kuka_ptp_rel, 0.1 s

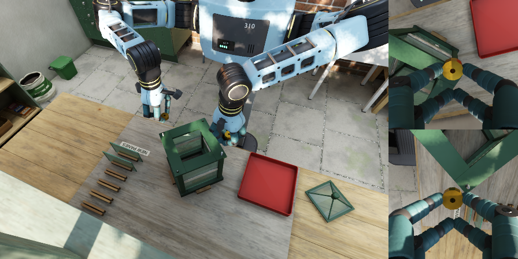R joints 109 45 -99 102 -76 92 -125, 467 -169 280, 0 0 -100, 100 4 0, 19, tips 18 -18 131, 19 17 131, -19 7 127, -19 -5 127. L joints 125 19 -122 92 -56 73 130, 478 64 266, 0 0 -100, 31 95 0, 20, tips 18 18 131, 19 -19 131, -19 -5 127, -19 7 127. Torso joints 772. Camera 846 125 810, -54 -25 -80, -35 93 -5

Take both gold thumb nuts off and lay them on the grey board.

R: PTP_REL {A1 -0.80, A2 1.15, A3 -1.07, A4 3.15, A5 -1.16, A6 -1.67, A7 9.44}
R: GRIP(4.5)
L: PTP_REL {A1 -0.40, A2 1.21, A3 0.74, A4 3.09, A5 -1.59, A6 -0.49, A7 -5.42}
L: GRIP(5.4)
